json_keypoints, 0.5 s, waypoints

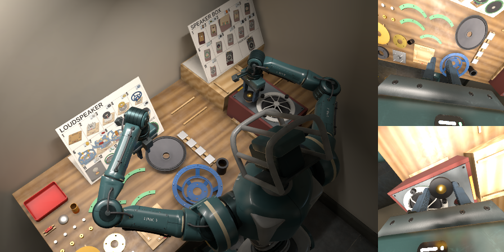R 490 -292 208, -2 0 -100, 100 1 -2, 56. L 409 271 311, 1 0 -100, 25 -97 0, 26. Base. Camera -270 497 1430, 50 -31 -81, -53 -85 0
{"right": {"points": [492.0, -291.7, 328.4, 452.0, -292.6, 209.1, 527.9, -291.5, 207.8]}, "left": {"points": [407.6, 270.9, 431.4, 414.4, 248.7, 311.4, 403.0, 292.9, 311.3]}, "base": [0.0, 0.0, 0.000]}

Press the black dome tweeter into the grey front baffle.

{"right": {"points": [526.9, -324.9, 314.1, 494.4, -314.8, 194.4, 557.6, -335.4, 193.9]}, "left": {"points": [407.6, 271.1, 431.0, 414.2, 248.9, 311.1, 402.8, 293.1, 311.0]}}
